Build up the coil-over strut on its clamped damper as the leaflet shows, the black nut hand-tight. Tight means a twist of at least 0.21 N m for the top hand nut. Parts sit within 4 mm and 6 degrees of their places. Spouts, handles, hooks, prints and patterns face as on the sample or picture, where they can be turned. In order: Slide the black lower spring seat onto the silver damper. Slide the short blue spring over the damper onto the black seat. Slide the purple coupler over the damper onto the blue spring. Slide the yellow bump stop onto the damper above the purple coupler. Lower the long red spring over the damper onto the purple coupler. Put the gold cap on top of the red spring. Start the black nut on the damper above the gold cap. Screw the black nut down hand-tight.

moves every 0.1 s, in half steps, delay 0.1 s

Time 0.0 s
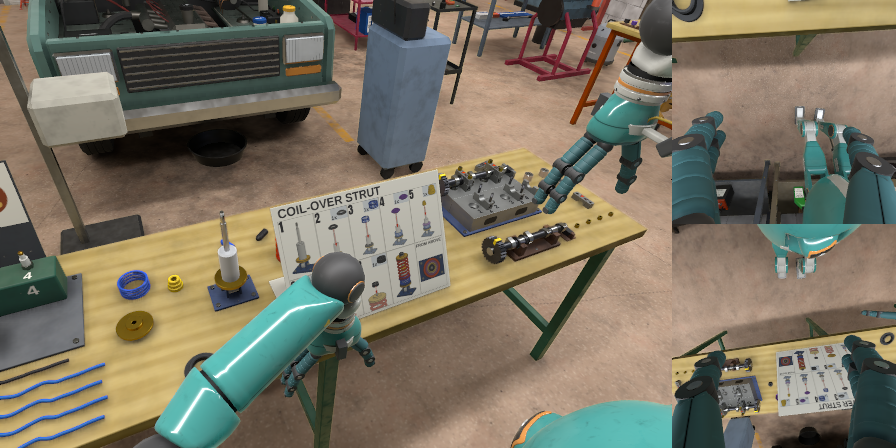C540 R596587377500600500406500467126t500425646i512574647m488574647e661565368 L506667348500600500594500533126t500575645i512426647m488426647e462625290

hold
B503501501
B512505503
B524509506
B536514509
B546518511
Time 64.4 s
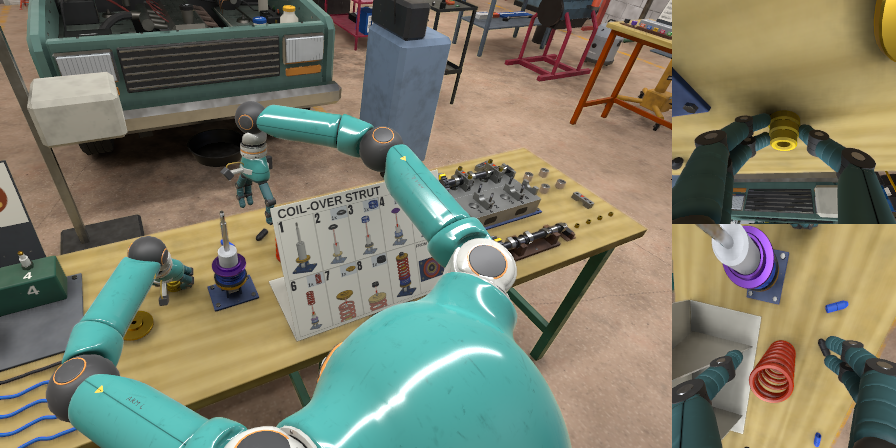C540 R460668460502599486435512575091t500445646i512553647m488554647e530612445 L410708431492588546402500482027t500523646i512478647m488480647e417651329

Lt500488495i500509496m500506497
hold
Lt500487496i500511497m500508498
Lt500492498i500509498m500505499
hold
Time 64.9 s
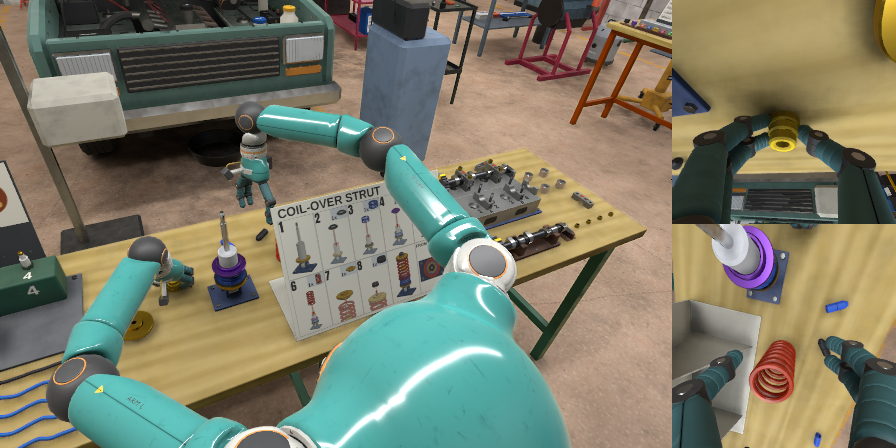C540 R460668460502599486435512575091t500445646i512553647m488554647e530613445 L410708431492588546402500482026t500522645i512477646m488480646e417651329

hold
R521502505500508500500 L500482500
R544506510500518500500 L500462500e494474499
R567508517500526500500 L500436502t500491497m500507498
R578510522500530500500e587484529 L502420500
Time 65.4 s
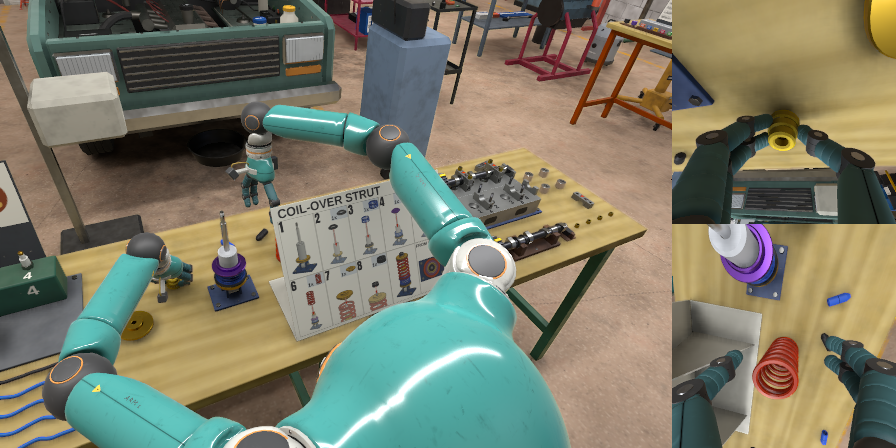C540 R464669461501599486440512579091t500445646i512553647m488554647e535612448 L409704431492588546402500482025t500522645i512480646m488480647e416649329

R569510519500526500500 L502404500
R548506512498518500500 L500398500
R525506507498510498500 L500400500500500500500
R506500503500504500500 L500394500
L502396500
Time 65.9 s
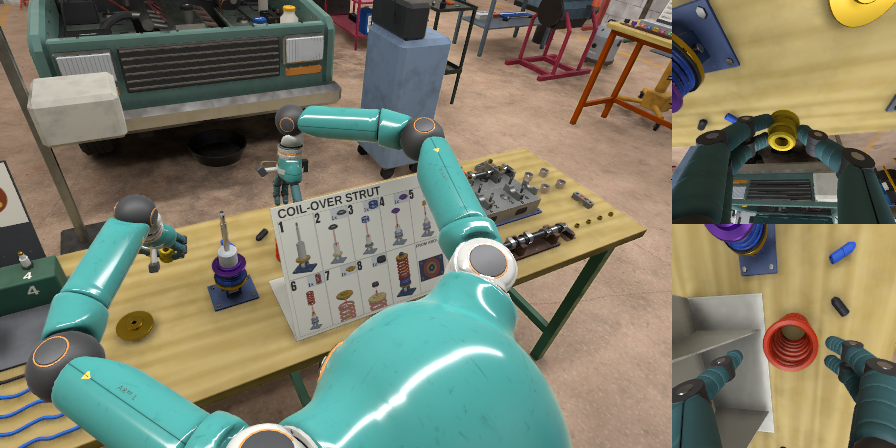C540 R480671465498599486457512590091t500445646i512553647m488554647e552610453 L410676431491588546402500482025t500522645i512480646m488480646e415633330

L504396499500502500500
L516398498500504500500
L530400498500506498500
L548410496498510498500
L564422494498512498500
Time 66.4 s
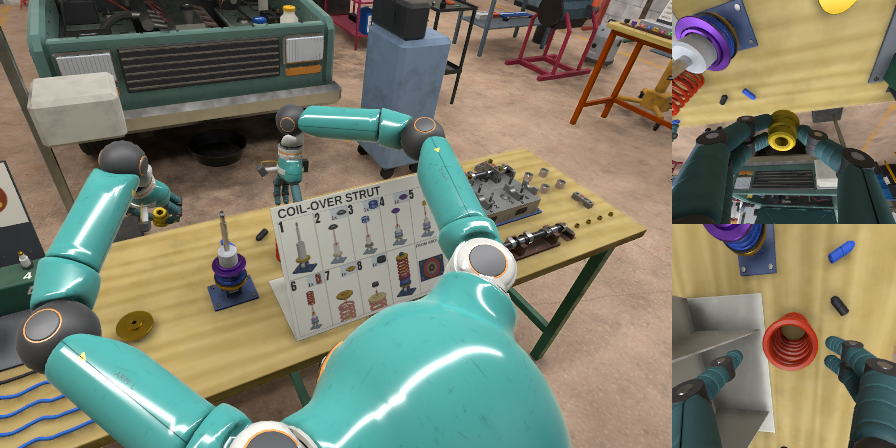C540 R479671465498599486457512590091t500445646i512553647m488554647e552610453 L413651431493588547401500484025t500522645i512480646m488480646e417622332

L578438494498516498500
L588454493498518498500
L592466492498518498500
L592476492498518498500
L574484494498516498500
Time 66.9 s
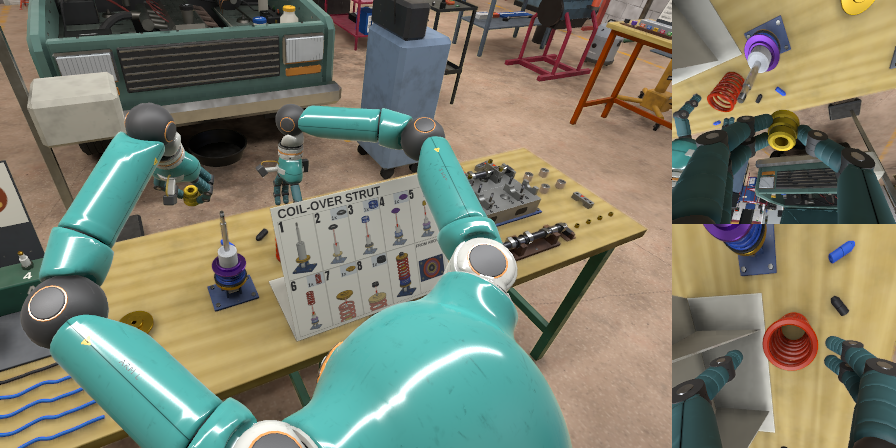C540 R479671465498599486457512590091t500445646i512553647m488554647e552610453 L434635429500589545400501499025t500522645i512480646m488480646e421613335

L550490495498510498500
L526494497498506498500
hold
hold
hold
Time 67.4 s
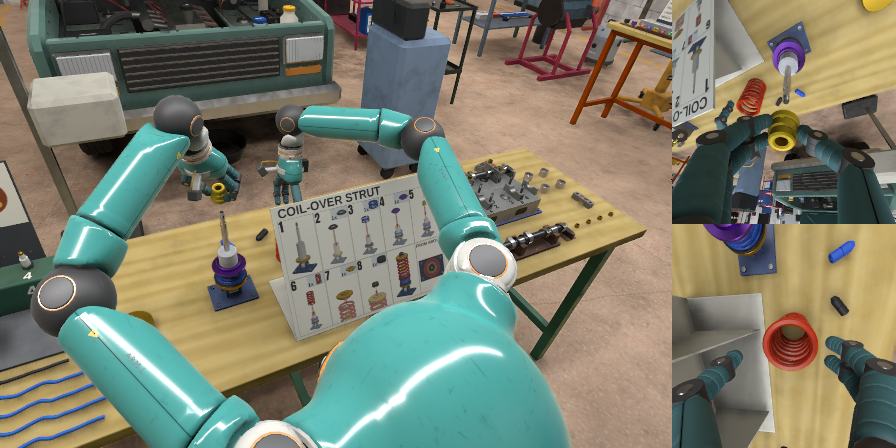C540 R479671465498599486457512590091t500445646i512553647m488554647e552610453 L446633428505590543400502508025t500522645i512480646m488480646e423612337

L498508502494500499500t500487495i500509497m500511496
L499518504486500498500t500484494i500511497m500513496
L499528506479500497500
L501532506479500495500m500513496
L499528504483500496500i500511496
